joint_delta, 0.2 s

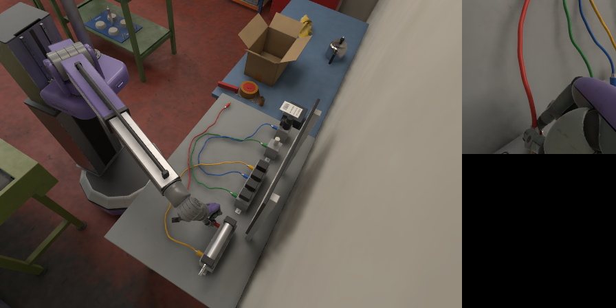R joints 25 85 308 28 -77 -148, 839 -280 58, 56 -23 -80, -21 89 -40, 0, tips 22 47 119, 16 65 123, 7 33 70, -8 28 64, -16 31 56. Torso joints 701. Base. Camera 927 -569 1126, -13 50 -86, 91 40 10

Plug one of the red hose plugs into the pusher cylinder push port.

R499494475507571542501t497520489i505468489m500500500r500500499l501500501
